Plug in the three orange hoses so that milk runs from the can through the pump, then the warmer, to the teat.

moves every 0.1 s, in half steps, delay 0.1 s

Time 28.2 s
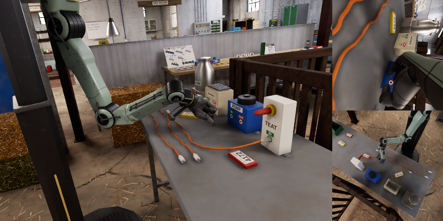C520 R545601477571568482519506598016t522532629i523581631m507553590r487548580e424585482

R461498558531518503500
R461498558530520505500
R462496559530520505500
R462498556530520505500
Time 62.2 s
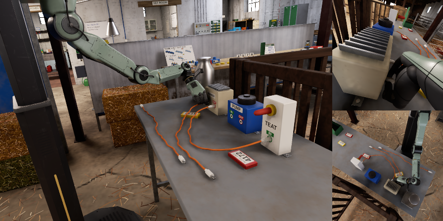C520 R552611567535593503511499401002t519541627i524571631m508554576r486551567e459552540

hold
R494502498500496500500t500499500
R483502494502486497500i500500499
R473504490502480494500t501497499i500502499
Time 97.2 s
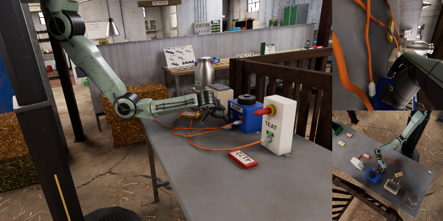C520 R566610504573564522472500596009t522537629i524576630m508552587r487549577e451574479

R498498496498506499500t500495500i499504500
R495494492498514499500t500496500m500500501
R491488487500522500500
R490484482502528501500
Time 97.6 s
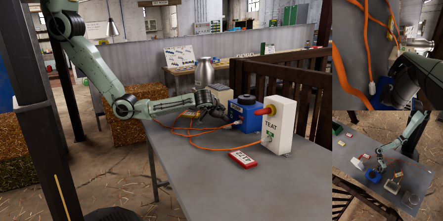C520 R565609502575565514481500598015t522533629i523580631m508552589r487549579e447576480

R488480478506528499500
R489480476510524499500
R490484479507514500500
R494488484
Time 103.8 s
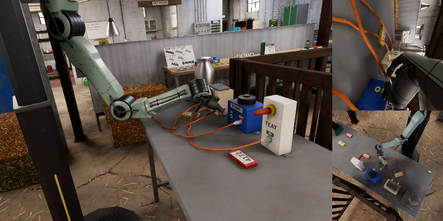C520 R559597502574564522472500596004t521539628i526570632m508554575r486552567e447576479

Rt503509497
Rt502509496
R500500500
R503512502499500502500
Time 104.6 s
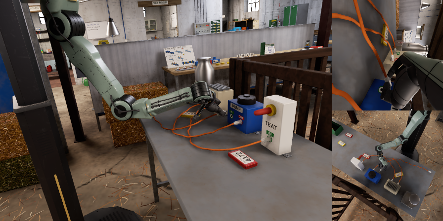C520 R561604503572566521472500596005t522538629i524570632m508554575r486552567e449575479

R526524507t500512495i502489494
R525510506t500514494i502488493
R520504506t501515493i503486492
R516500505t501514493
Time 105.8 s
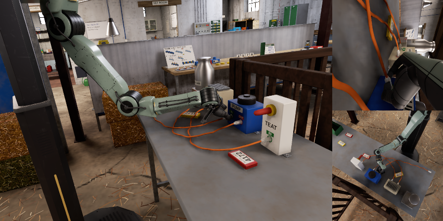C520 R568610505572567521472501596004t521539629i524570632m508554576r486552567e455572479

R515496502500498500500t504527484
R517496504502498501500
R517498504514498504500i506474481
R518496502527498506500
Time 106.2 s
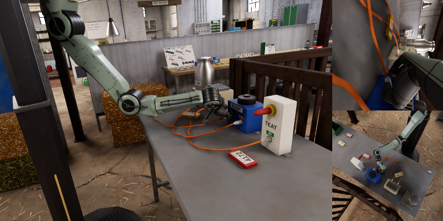C520 R570609505570567523471498596004t521539629i524570632m508554576r486552568e458569478

R519496500535498508500
R519498500532500509500
R517498504508500503500
R511500505480500494500
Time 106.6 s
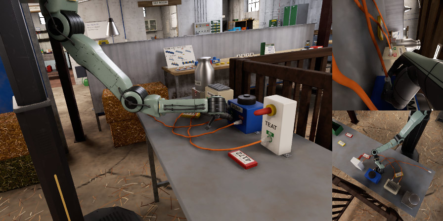C520 R571609506566565538471476593004t521539628i524570632m508554576r486552568e463565475

R507498504467500488500t502527485
R506498506464500489500
R507498504464500489500
R507498504464500489500
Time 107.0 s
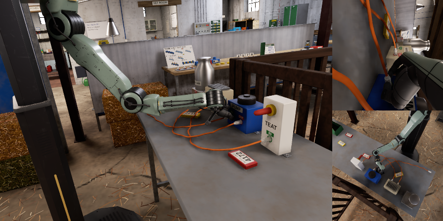C520 R571609506571567522470500595004t521539629i524570632m508554576r486552568e459569480

R508498505464500489500
R508498505469500490500
R508498503490500496500
R509498501518500505500
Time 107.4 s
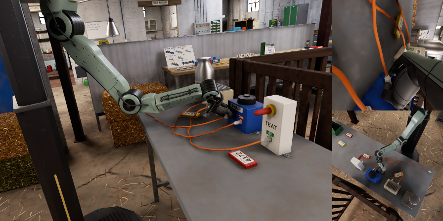C520 R571609505576565507471524593004t521539629i524570632m508554576r486552568e456571483

R510496499532500509500
R510496499534500510500
R511496502522500507500
hold
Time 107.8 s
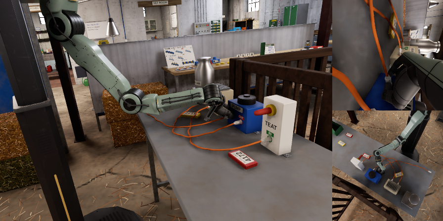C520 R571609505571567521470502595004t520540628i524570632m508554576r486552568e459569479

R510496504
hold
Rt502521489i504478485
R506498502t501509496i502491495
R503500499500500500500t500499500i499500500
Ri499501500
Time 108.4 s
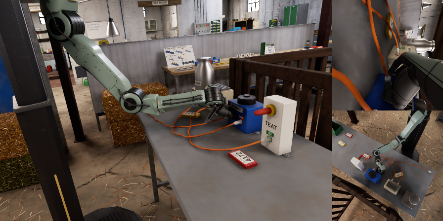C520 R571609505571567522470500595004t520539628i525570632m508554576r486552568e459569479

R500500500t500499500
R492500497t500499500i500501500
R482502495501502498500t500497500i500502500
R472504492502502494500t500495500i500504499
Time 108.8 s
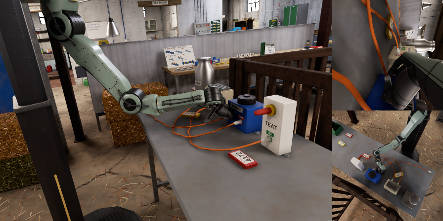C520 R570609505571567522471500596008t520537628i524573632m508554576r486552568e457570479

R469502492502502494500
R479502496t501499500i499504499m500499505r500498505
Rt502502500i500501499m500498509r500497508
Rt502503500i500500499m500498509r500497508
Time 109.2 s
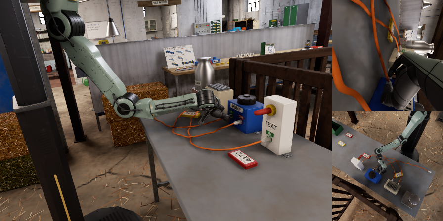C520 R565610504573565521472500596012t521534628i524577631m508553581r486550572e451574479

Rt501502501m500500507r500499506
R500498500i500498500m499500505r500500505
R498498499t500503500i500495500
R498500499500498500500t500504500
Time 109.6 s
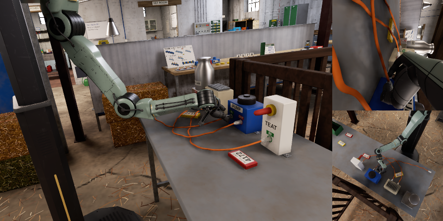C520 R565610504573565521472500596008t522536629i524575631m508552589r486549580e451574479

R498500499500496500500i500495500
R500500500500496500500t501503500i501495500
R500500500500496500500i501495500
R502500501500496500500t500503500i500495500
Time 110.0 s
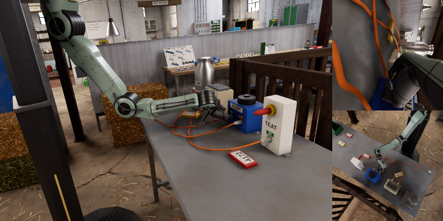C520 R565610504572565524469500595001t522541629i525568631m507552589r486549580e452573479

R506498502500496500500t500504500i500495500
R511498502t500504500i500500499
R518496505t500501499i500498499r500500499
R526494507t500504498i501494497m500500498r500500497
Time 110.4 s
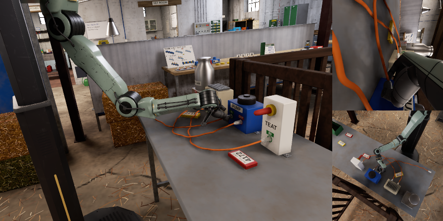C520 R566610504572565525467500594000t524543628i525568631m507552589r486549580e455572478

R531494510t499507497i502490496m501500496r500500496
R536494511t499508497i502490496
R531494508m500500496r500500497
R529490507m500500496r500500497
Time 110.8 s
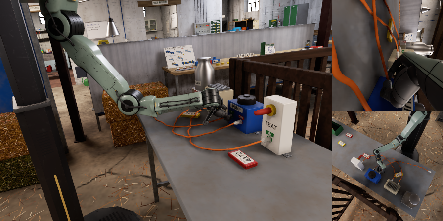C520 R568609505571565525467500594000t526542627i526567630m508552585r486549576e457570478

R529494507m500500496r500500497
R530500505m500500496r500501497
R531498503m500500496r500501497
R532496502
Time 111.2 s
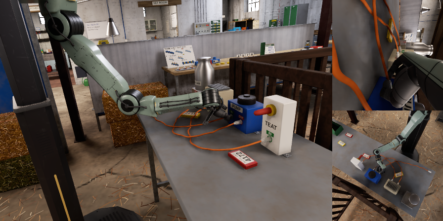C520 R568609505572565525467500594000t526542627i526567629m508552580r486550572e457570478

R532496506m500501497r500501497
R530494512
hold
R532494509m500501499r500501498
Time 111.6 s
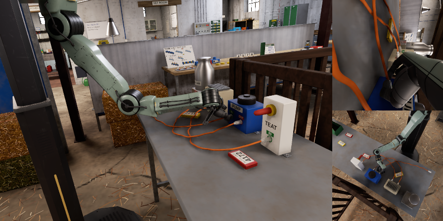C520 R568609505571565525467500594000t526542627i526567629m508553577r486551569e457570478

R532494506
hold
hold
R523496505499502497500t497508499i500492498r500500501
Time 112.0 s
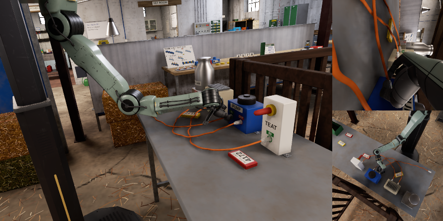C520 R568609505571565525467500594000t526542627i526567629m508554576r486551567e457570478

R515496502499504497500t497501500i499500500m500499505r500498505
R507498500500506500500t497493502i498510501m500501508r500500508
R498498499500506500500t497490503i498514501m500499512r500498510
R492498497500504500500t497488504i498515502r500498508
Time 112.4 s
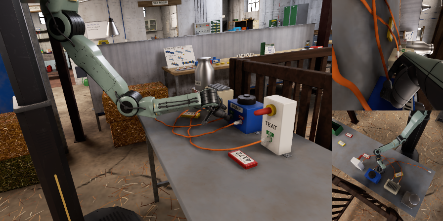C520 R567609505573564523470500595007t524538628i524575630m508554584r486550575e454572479

R489500498500504500500t498492501i499507500
R491492499t500498499i500501500m500500502
R492484497t500501499
R495476497
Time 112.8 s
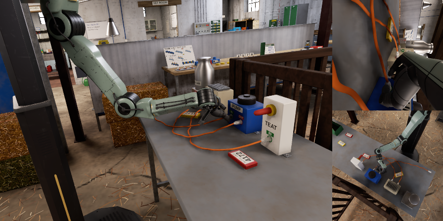C520 R566607504573564521472500596017t522531629i523581631m508553590r486548580e452574479

R492472497
R494472498
R494480498
R497490501
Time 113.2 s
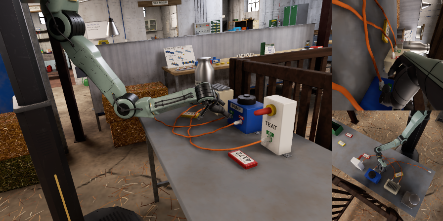C520 R564602503573565521472500596016t522532629i523581631m508553590r486548580e451574479

hold
R500500500
hold
R498498499
R488488500
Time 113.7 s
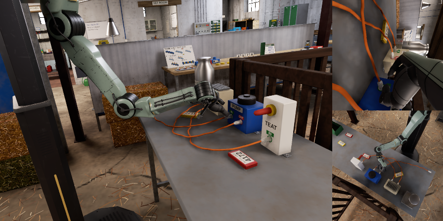C520 R564601503573564521472500596016t522532629i523581631m508553590r486548580e451574479

R475480503502504501500
R452476516505512503500
R432474532508518503500
R422482548510524504500
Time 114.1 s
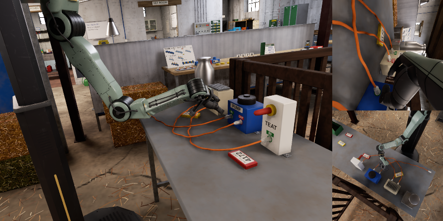C520 R554596506574565517480497598016t522532629i523581631m508553590r486548580e440580482

R417494559513528506500
R418502566513530509500
R418504569513532509500
R418504569513530509500
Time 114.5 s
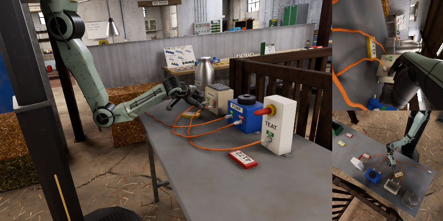C520 R536596520572569506504487599016t522532629i523581631m508553590r486548580e417587489

R419504567513530509500
R420504565512530510500
R421502568514528511500
R425500566516526512500
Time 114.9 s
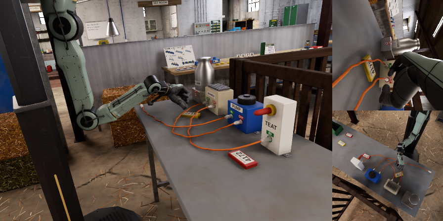C520 R518597534567574496528479594016t522532629i523581631m508553590r486548580e397589489

R431500563515524514500
R438500560516522515500
R441500559518522516500
R441500559517522518500
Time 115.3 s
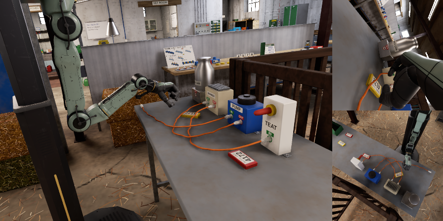C520 R503597548557582494547473584016t522532629i523581631m508553590r486548580e390588484

R440498561519522519500
R440500561521522518500
R440502557523520520500
R442504551525520521500
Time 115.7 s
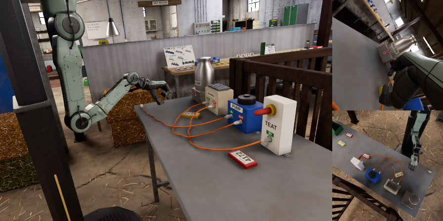C520 R489598561545589498564469570016t522532629i523581631m508553590r486548580e391588481

R442506546525518521500
R444508543525518521500
R447510542525516521500
R449512539525514523500
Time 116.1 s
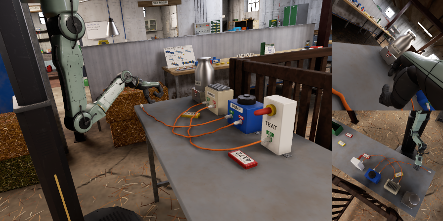C520 R476599571531594510578468554016t522532629i523581631m508553590r486548580e392588479

R450514534524514525500
R451516533523514524500
R452518534522514526500
R454520535521514527500
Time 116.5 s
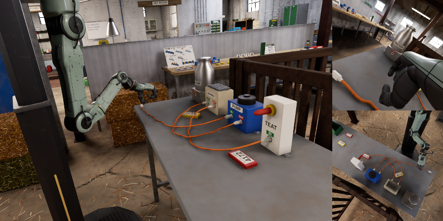C520 R464603580516596525588475540016t522532629i523581631m508553590r486548580e393588478

R457524537519514529500
R458524540517514530500
R461524539512512529500
R466520538510512525500
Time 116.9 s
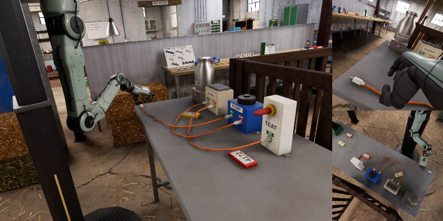C520 R454608588498593536596491527016t522532629i523581631m508553590r486548580e396588481

R474516529507510519500
R486508517504504512500
R494504506
hold
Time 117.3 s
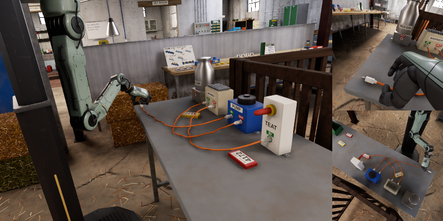C520 R450611593491591539597500523016t522532629i523581631m508553590r486548580e397589484

R500500500500500500500
hold
hold
R496506517
R494512536500498500500
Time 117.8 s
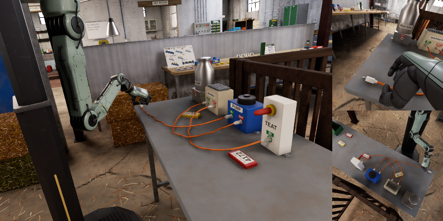C520 R450611594491591539597500523016t522532629i523581631m508553590r486548580e397589485

R491520556500494500500
R490530565500494500500
R493536545
R498538518
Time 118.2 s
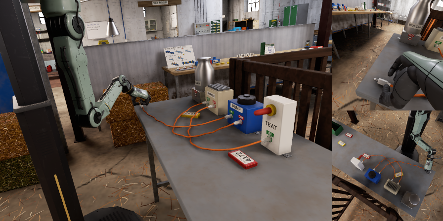C520 R448617606490592539597500526016t522532629i523581631m508553590r486548580e400589493

R499530502
R498518499
hold
R500506500500498500500
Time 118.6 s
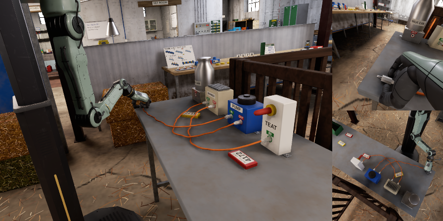C520 R447621606490591539597500526016t522532629i523581631m508553590r486548580e400589492

hold
hold
R500504500i500498500
R500502500t500504500i501495500
hold
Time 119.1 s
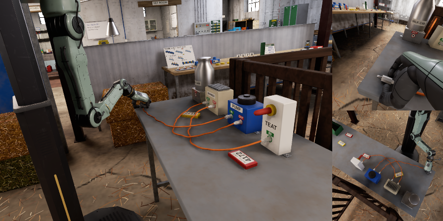C520 R447621607489591539596500527014t523533629i523578630m508553590r486548580e400589492

Rt500504500i501495500
Ri500495500
Rt499502500i500495500
Rt499502500i500495500
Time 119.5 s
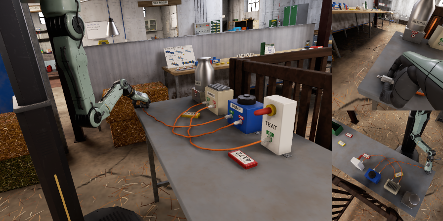C520 R447621607489591539596500527007t523537628i524572631m508553590r486548580e400589492

Rt499503500i500499500
Rt500508497i501492496m500500498r500500498
Rt502517492i504484490m500499496r500500496
Rt503524486i505477484
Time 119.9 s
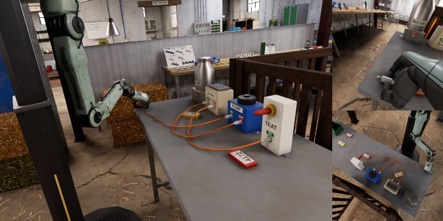C520 R447621606489591539596500527003t523539628i527570630m508553588r486548578e400589492

Rt502519490i501481488m500500496r500500496
Rt503517492i497485492m500500496r500500497
R503496499t504512495i500488495m500500496r500500497
R506488499503500499500t503509497i502491497m500500496r500501497
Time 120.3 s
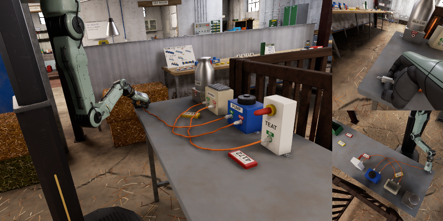C520 R448621606489591539596500526003t522539628i524569630m508552583r486548574e400589492

R507476500506504502500t502508497i501492497m500500496r500501497
R513460499511510509500t501507497m500500496r500501497
R517450499516516515500i501492496m500500497r500501497
R523452498520520517500m500501497r500501497
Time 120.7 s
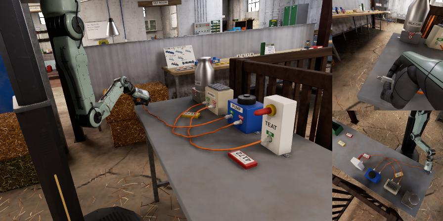C520 R450613607487587547598504520003t522539628i524570631m508552578r486550570e400589492

R527456498520524520500r500501498
R533460497520526520500m500502499r500502499
R540466497517528518500t502507497
R545472496514528519500
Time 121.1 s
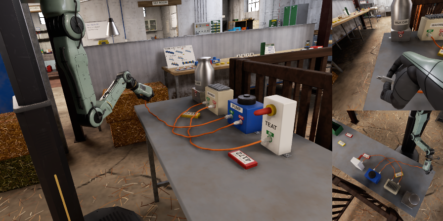C520 R457604607485577562599517502004t523539628i524570631m508554576r486552568e401589494

R552478497511530519500i501493496
R557486496509530520500
R560490495507530519500i502492496
R561494494507532519500t501507498
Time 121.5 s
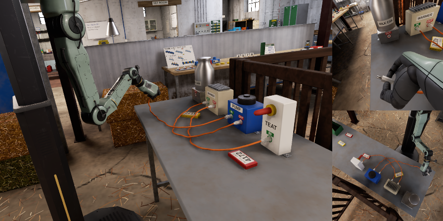C520 R470600606489570571593533482005t523539628i524570631m508555576r486552568e406588500

R561498494505532518500t501508497
R562500497504532519500
R563502495504532519500t501506497i501493496
R563504495503532518500t501508497i501491495
